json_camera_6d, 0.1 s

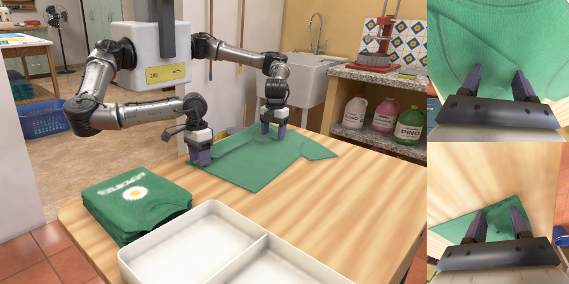R -43 54 989, 8 94 32, -54 -23 81, 47. L 230 -35 1192, 2 92 38, 75 24 -61, 60. Base. Camera 482, 1 -91 -42
{"right": {"position": [-0.043, 0.054, 0.989], "rotation": [-0.839, 0.239, -0.489, -0.538, -0.230, 0.811], "gripper": 0.047}, "left": {"position": [0.230, -0.035, 1.192], "rotation": [0.656, -0.302, 0.692, 0.755, 0.236, -0.612], "gripper": 0.060}, "base": [0.000, 0.000, 0.000]}

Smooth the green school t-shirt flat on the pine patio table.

{"right": {"position": [-0.039, 0.057, 0.984], "rotation": [-0.839, 0.236, -0.491, -0.539, -0.230, 0.810], "gripper": 0.047}, "left": {"position": [0.230, -0.034, 1.193], "rotation": [0.655, -0.302, 0.692, 0.755, 0.234, -0.612], "gripper": 0.060}, "base": [0.000, 0.000, 0.000]}
